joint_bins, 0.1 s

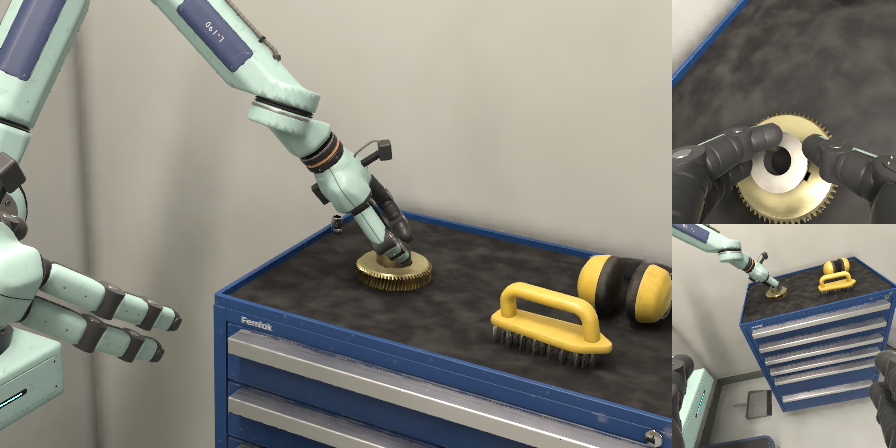R joints 2 16 0 97 17 92 -28, 536 -89 1238, -4 89 -45, 96 -10 -28, 152, tips 0 -92 177, 15 90 178, -15 90 178. L joints 77 8 46 121 -99 30 154, 495 632 1020, 42 47 -78, 57 -80 -17, 29, tips 0 27 175, 15 -10 172, -15 -38 179. Torso joints 502. Camera 1158 -756 1636, -45 82 -36, 87 49 3

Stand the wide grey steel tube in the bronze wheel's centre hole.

128 128 128 128 128 128 128 255 128 128 128 128 128 128 128 128 128 128 130 129 125 138 130 116 24 128 128 128 128 128 128 128 128 128 128
